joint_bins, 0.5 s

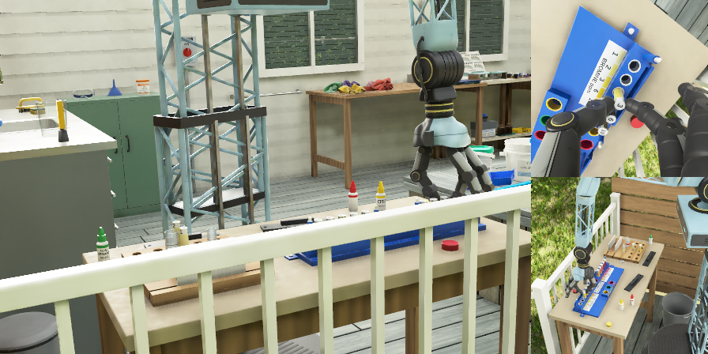R joints -4 72 -1 101 17 4 -22, 661 35 85, 6 1 -100, 99 15 6, 12, tips 0 -19 176, 30 94 176, 0 17 179, -30 95 176. Torso joints 879. Camera 1372 -1140 432, -72 66 -21, 68 73 -5

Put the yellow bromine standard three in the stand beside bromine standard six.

128 119 127 135 127 130 128 44 128 122 128 128 140 122 128 135 128 128 140 121 128
